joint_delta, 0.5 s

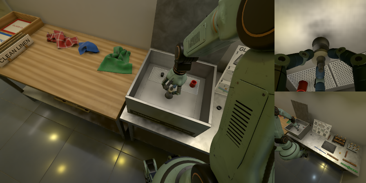R joints 5 19 120 1 34 -16, 395 -38 145, 0 0 -100, 99 17 0, 30, tips 0 -22 146, 21 12 146, -20 11 146. Torso joints 280. Base. Head -8 58. Camera 40 201 736, 53 -7 -85, -14 -99 0

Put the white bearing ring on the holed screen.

R500533504502462498485t500503499i497497499m503497499 B500500500
